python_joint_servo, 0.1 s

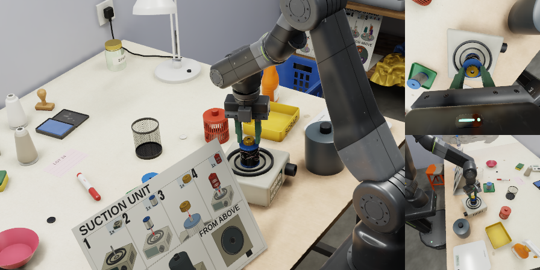R joints 8 35 91 0 54 56, 518 -128 155, 0 0 -100, -90 -44 0, 37. Torso joints 421. Camera -373 1040 1157, 56 -62 -56, -78 -63 -8
arm.servo_j([0.135, 0.615, 1.583, -0.002, 0.943, 0.979])
arm.gripper.move(0.037)
torso.move(0.421)

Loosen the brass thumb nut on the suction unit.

arm.servo_j([0.136, 0.614, 1.584, -0.001, 0.945, 1.466])
